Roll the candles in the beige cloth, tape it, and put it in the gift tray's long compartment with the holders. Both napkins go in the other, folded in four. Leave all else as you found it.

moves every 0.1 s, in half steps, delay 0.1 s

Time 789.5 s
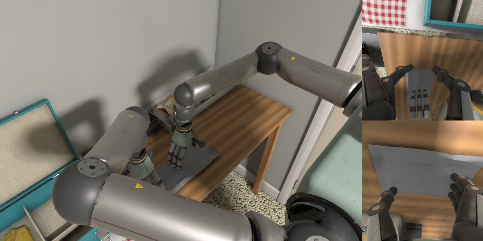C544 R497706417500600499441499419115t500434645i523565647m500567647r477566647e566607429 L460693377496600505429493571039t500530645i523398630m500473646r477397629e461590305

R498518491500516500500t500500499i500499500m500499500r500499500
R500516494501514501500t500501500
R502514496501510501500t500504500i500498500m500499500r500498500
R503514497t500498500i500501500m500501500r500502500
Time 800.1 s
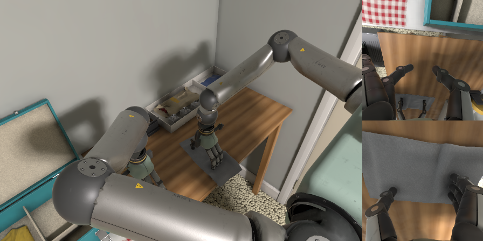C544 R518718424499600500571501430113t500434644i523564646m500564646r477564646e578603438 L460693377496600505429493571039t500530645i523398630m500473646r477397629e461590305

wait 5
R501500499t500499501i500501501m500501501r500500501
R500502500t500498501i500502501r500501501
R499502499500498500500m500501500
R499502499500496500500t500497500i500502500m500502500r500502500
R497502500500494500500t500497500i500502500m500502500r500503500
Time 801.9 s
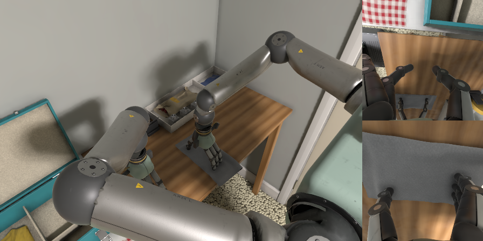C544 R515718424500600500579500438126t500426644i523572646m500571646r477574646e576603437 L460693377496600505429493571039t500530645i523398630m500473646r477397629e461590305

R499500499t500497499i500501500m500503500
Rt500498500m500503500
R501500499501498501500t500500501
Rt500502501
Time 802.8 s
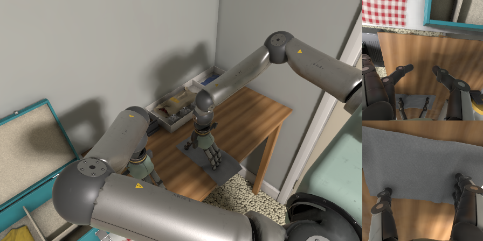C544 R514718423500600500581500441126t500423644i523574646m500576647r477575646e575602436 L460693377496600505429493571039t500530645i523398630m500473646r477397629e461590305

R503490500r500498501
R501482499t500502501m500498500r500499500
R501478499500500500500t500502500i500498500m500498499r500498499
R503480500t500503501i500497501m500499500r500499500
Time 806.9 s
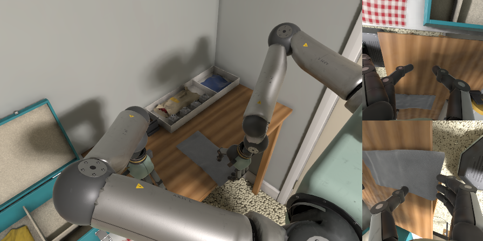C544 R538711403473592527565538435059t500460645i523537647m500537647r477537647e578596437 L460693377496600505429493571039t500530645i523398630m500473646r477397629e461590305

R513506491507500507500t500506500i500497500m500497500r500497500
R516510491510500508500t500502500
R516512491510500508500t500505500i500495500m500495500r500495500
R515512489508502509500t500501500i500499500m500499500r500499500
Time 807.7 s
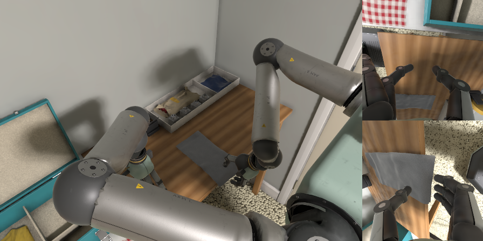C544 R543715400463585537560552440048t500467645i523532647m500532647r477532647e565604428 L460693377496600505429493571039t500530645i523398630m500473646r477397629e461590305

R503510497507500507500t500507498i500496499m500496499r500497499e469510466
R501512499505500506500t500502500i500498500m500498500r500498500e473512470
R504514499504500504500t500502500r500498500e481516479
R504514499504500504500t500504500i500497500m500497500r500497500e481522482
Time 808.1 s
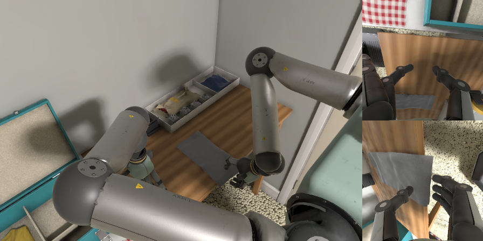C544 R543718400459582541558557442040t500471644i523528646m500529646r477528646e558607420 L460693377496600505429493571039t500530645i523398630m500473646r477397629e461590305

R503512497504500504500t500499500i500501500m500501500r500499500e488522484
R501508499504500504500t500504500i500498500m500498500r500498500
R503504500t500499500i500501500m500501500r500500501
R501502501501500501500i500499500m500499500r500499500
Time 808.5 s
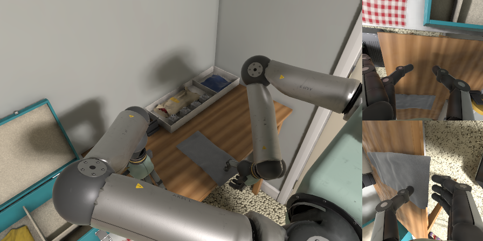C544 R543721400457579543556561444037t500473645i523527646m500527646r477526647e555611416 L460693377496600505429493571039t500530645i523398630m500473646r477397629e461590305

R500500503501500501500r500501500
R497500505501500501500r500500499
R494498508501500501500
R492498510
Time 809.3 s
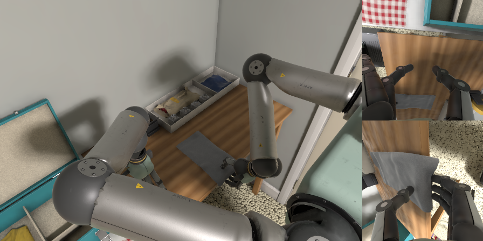C544 R540721403456578544555563445036t500473645i523526646m500526646r477526646e556611418 L460693377496600505429493571039t500530645i523398630m500473646r477397629e461590305

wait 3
Rt500498500i500502500m500502500r500501499
R504498496499500499500
R507500493t500496500i500503500m500503500r500503499
R510500493499500499500t500498500r500502500
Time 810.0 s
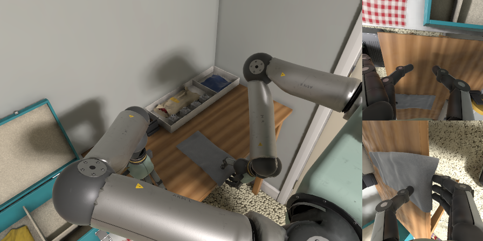C544 R540721403456578544555562445037t500472645i523527646m500527646r477527646e557610418 L460693377496600505429493571039t500530645i523398630m500473646r477397629e461590305

R509500495497500497500t500496500i500503500m500503500r500503500
R504500496t500498500i500502500m500502500
R503502497t500496500i500504500m500504500r500504500
R501504499t500498500i500502500m500502500r500502500
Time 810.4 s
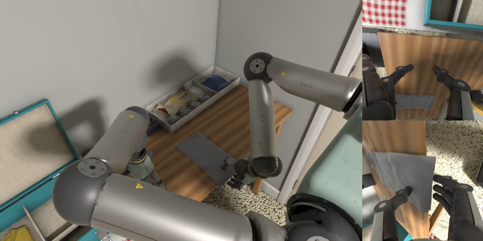C544 R541721402457580543557561444044t500469645i523530646m500530646r477530646e557610419 L460693377496600505429493571039t500530645i523398630m500473646r477397629e461590305

R500502503t500495500i500504500m500504500r500504500
R498502504t500498500i500502500m500502500r500502500
R498502504t500495500i500504500m500504500r500505500
R500502503
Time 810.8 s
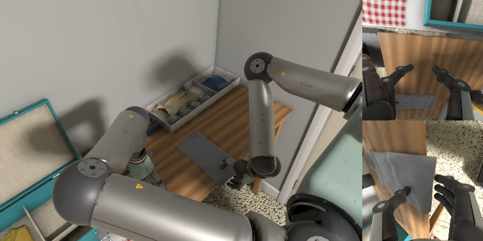C544 R540722403457580543556561444050t500465645i523533646m500533646r477533646e558611420 L460693377496600505429493571039t500530645i523398630m500473646r477397629e461590305

R500500500
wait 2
R503498500
hold
R501498501
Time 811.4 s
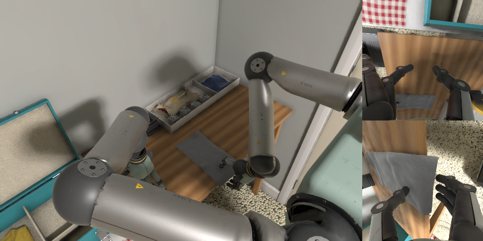C544 R540723403457580543556561444056t500462645i523536646m500536646r477536646e558611420 L460693377496600505429493571039t500530645i523398630m500473646r477397629e461590305

R500498503t500500501r500499500
R497498505
R494498505t500501500
R496498504
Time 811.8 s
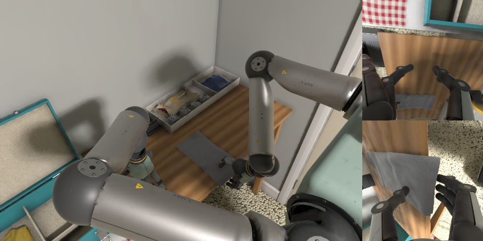C544 R539722404457580543556561444056t500462645i523536646m500536646r477536646e559610421 L460693377496600505429493571039t500530645i523398630m500473646r477397629e461590305

R498498504501500501500t500502499i500498500m500498500r500499500
Rt500502500i500499500m500499500
R503498497t500505499i500497500m500497500r500497500
R504496496t500503500
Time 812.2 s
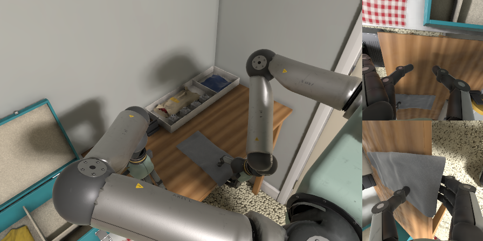C544 R538722405457579543556561444054t500464645i523535646m500535646r477535646e560610422 L460693377496600505429493571039t500530645i523398630m500473646r477397629e461590305

R506494495t500505500i500495500m500495500r500495500
R506494495i500495500m500495500r500495500
R506494495t500501500i500499500m500499500r500499500
R507494496t500505500i500498500m500498500r500498500
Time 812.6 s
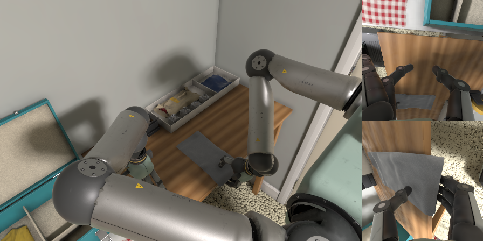C544 R539722404457579543556561444045t500468644i523531647m500531647r477531646e559610421 L460693377496600505429493571039t500530645i523398630m500473646r477397629e461590305

R507494496t500502500i500497500m500497500r500498500
R506494495t500504500i500495500m500495500r500496500
Rt500503500i500495500m500495500r500496500
Rr500496500
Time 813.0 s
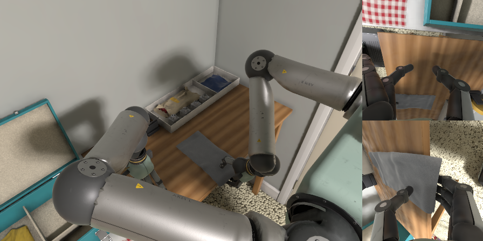C544 R540721403457579543556561444040t500471645i523528647m500528647r477529646e558609420 L460693377496600505429493571039t500530645i523398630m500473646r477397629e461590305

R504498499t500503500i500499500m500499500r500499500
Rt500500501i500499500m500499500
Rt500499500i500500501m500500501
Rt500503500i500498500m500498500r500498500
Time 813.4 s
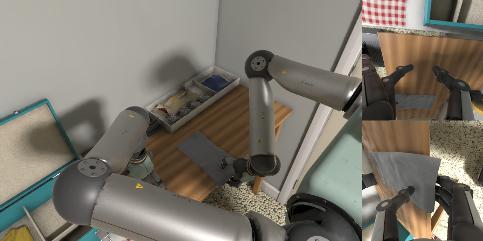C544 R540720403457579543556561444034t500474644i523525646m500525646r477526646e558609420 L460693377496600505429493571039t500530645i523398630m500473646r477397629e461590305

Rt500501500i500499500m500499500r500499500
Rr500500501
Rt500505499i500496499m500496499r500498500
Rt500501500i500499500m500499500r500498500
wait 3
R504498499t500503500i500498500m500498500r500499500
R504496499t500501500
R504496496499500499500t500504500i500495500m500495500r500496500
R504496496r500495500
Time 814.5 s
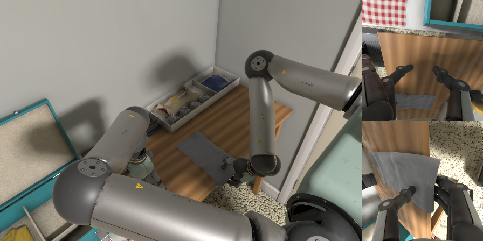C544 R540720403457579543556561444028t500477645i523522647m500522647r477523646e558609420 L460693377496600505429493571039t500530645i523398630m500473646r477397629e461590305

R506496497t500504500i500496500m500496500
R506496497t500503500i500497500m500497500r500495500
R504496496499500499500r500499500
R504496496t500500501r500499500
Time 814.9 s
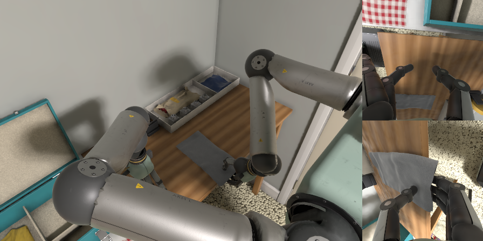C544 R541720403458580543557560444019t500481645i523517647m500517647r477518646e558609420 L460693377496600505429493571039t500530645i523398630m500473646r477397629e461590305

R504498496t500503500i500496500m500497500r500497500
R504498496497500500500t500501500i500499500m500499500r500499500
R504496496t500504498i500498499m500498499r500498499
R506496497497500497500t500503500i500497500m500497500r500498500
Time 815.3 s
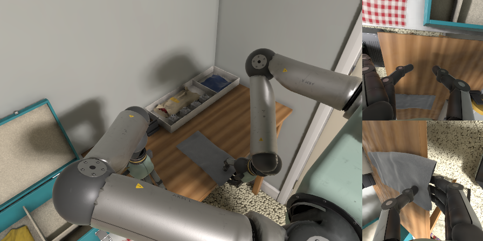C544 R541719402458580542557559443016t500482645i523515647m500515647r477516646e559608421 L460693377496600505429493571039t500530645i523398630m500473646r477397629e461590305

Rt500504500i500496500m500496500r500496500
R504498496497500497500t500503501
R504496496497500497500t500504500i500497500m500496500r500496500
Rt500501500i500499500m500499500r500499500
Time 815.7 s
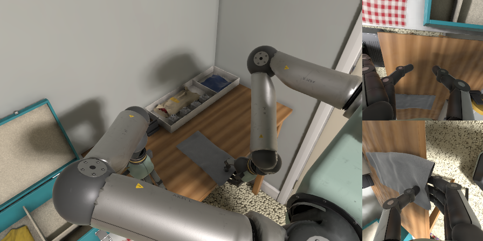C544 R541719402460582541558557442009t500485645i523512647m500512647r477514646e560607423 L460693377496600505429493571039t500530645i523398630m500473646r477397629e461590305

R504498499499500499500t500504498i500497499m500498499r500498499
Rm500498499
R503498497499500499500t500503499
Rr500499500
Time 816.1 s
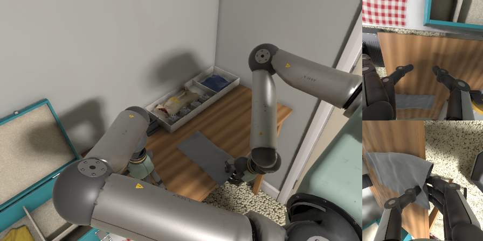C544 R542719401461583539559555441003t500489644i523509646m500509646r477511646e561606424 L460693377496600505429493571039t500530645i523398630m500473646r477397629e461590305

hold
R503498500
hold
hold
Ri500499500
hold
hold
Rt500501500m500499500
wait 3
Rr500499500
hold
hold
R503494497
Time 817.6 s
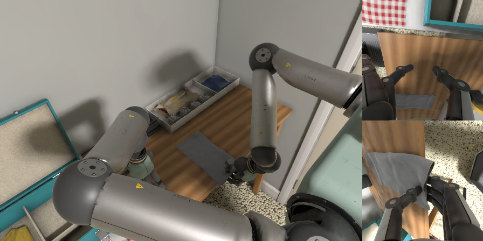C544 R542719401462584539559555441000t500490644i523508646m500509646r477509646e562606424 L460693377496600505429493571039t500530645i523398630m500473646r477397629e461590305

R503490497499500499500i500499500
R503484497497500497500
R504480499496500496500
R504478499496500496500m500498500e518470514
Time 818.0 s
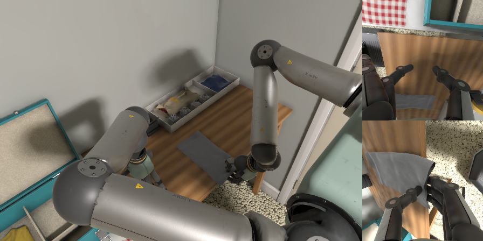C544 R542717401463584538560554441000t500490644i523507646m500509646r477509646e562604425 L460693377496600505429493571039t500530645i523398630m500473646r477397629e461590305

R504476499496500496500t500501500
R504474499496502496500
R504474499495502494500
R501474499493500495500t500502499
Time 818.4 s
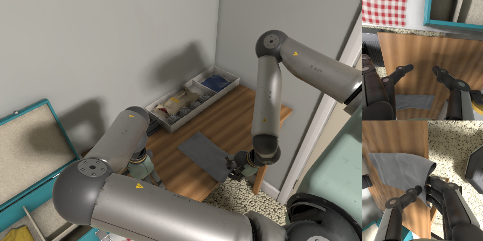C544 R543711401466587536562549439000t500490644i523507646m500508646r477509646e566597427 L460693377496600505429493571039t500530645i523398630m500473646r477397629e461590305

R501474499493500495500r500499500
R503470500495500494500
R503468500493500493500
R500466500492500494500
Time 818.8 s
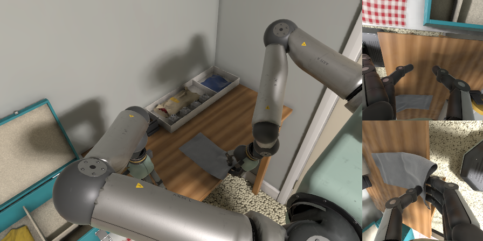C544 R543705401470590532564543437000t500491644i523507646m500508646r477508646e572591431 L460693377496600505429493571039t500530645i523398630m500473646r477397629e461590305

R500466503492500494500
R500466503490500492500
R501468501492500491500
R501472501493500493500e529474509
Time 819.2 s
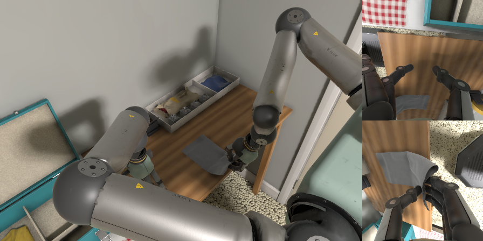C544 R542698401475593525566536434000t500491644i523507646m500508646r477508646e580584435 L460693377496600505429493571039t500530645i523398630m500473646r477397629e461590305

R498474504493500493500
R497476505492500494500
R495478507492500494500
R492478510492502491500
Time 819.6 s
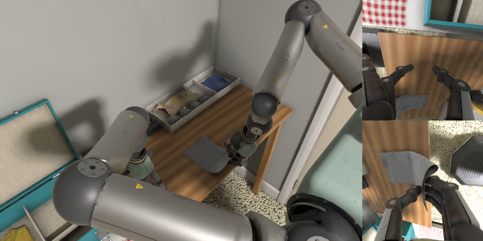C544 R542694402480596521568529432000t500491644i523507646m500508647r477508646e586580437 L460693377496600505429493571039t500530645i523398630m500473646r477397629e461590305

R489480512493502493500
R489480515492502494500
R488484516492502494500
R486486518492500494500
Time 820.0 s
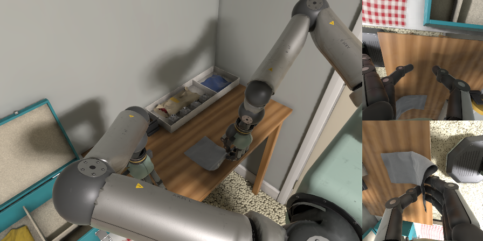C544 R539689405486598515568520430000t500491644i523507646m500508647r477508646e591578438 L460693377496600505429493571039t500530645i523398630m500473646r477397629e461590305

R486490518493500493500
R485494519493502493500
R483498520492502494500
R482502522492500494500
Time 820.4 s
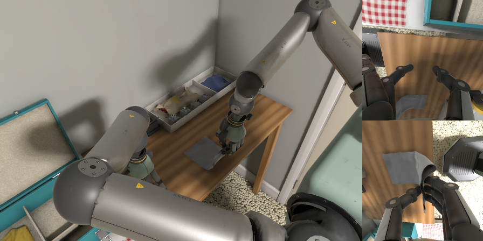C544 R536687409491599509569513428000t500491644i523507646m500508647r477508646e593578439 L460693377496600505429493571039t500530645i523398630m500473646r477397629e461590305

R482504525493500493500
R479504527493502493500e486506496
R477504529492502494500e485506495
R476506527492500494500
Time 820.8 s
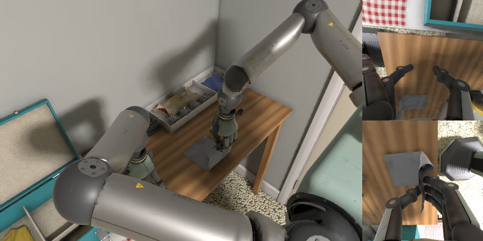C544 R531688415497600503569504427000t500491643i523507646m500508647r477508646e592580440 L460693377496600505429493571039t500530645i523398630m500473646r477397629e461590305

R479508524495500494500
R480508526495502494500
R482508525495502494500
R482512522496502496500
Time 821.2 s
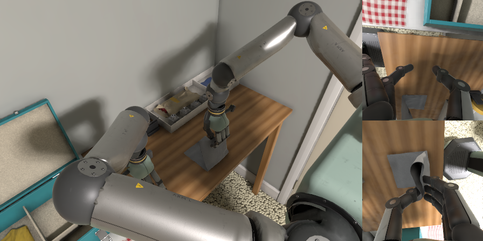C544 R526690421502600498568497427000t500491643i523507646m500508647r477508646e589582439 L460693377496600505429493571039t500530645i523398630m500473646r477397629e461590305

R482518522495502497500
R483522523493500495500
R483522523495500494500
R485524519496502496500
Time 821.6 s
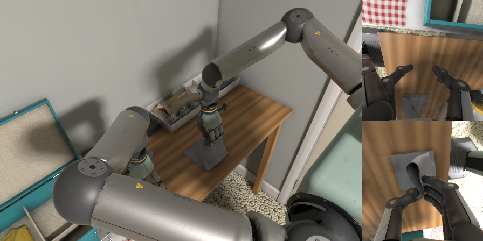C544 R521695426506600493568491427000t500491643i523507646m500508647r477508646e584586438 L460693377496600505429493571039t500530645i523398630m500473646r477397629e461590305

R486522518497502497500
R491518514497500497500
R494512508499500499500
R498506504
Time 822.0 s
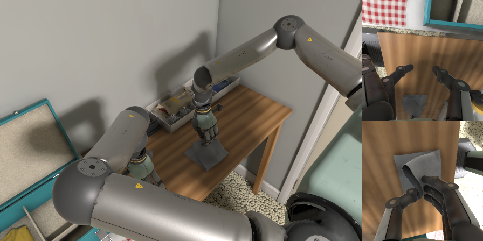C544 R518699429509599491567487427000t500491643i523507646m500508647r477508646e579590436 L460693377496600505429493571039t500530645i523398630m500473646r477397629e461590305

hold
hold
hold
hold
R500500503499500499500
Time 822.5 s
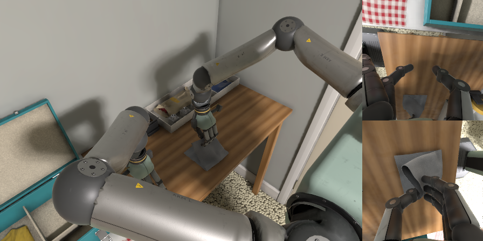C544 R518700429509599491567487427000t500491643i523507646m500508647r477508646e578591436 L460693377496600505429493571039t500530645i523398630m500473646r477397629e461590305

R495504507
R491508511497500497500
R489510515496500496500
R488512516495500497500e474536489
